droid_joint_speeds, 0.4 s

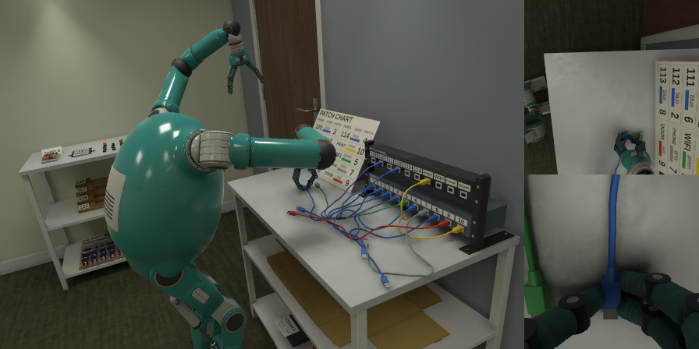R joints 89 43 -64 92 79 -86 -95, 517 -67 817, 1 10 -100, -94 34 2, 8, tips 0 -13 145, 12 13 146, -12 11 146. L joints 147 71 -80 92 -64 111 40, 457 206 1234, 17 5 -98, 95 -27 15, 126, tips 0 75 145, 12 -74 147, -12 -74 147. Torso joints 423. Base. Camera -367 -1173 1413, 49 80 -35, 82 -56 -11

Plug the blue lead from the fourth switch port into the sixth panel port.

[0.06, 0.05, 0.05, 0.08, 0.08, -0.09, -0.03, 1.00, 0.000, 0.000, 0.000, 0.000, 0.000, 0.000, 0.000, 0.000, 0.000, 0.00, 0.00, 0.00, 0.01, 0.00, 0.00, 0.00, 0.00, 0.000, 0.000, 0.000, 0.000, 0.000, 0.000, 0.000, 0.000, 0.000, 0.000, 0.000, 0.000, 0.000]
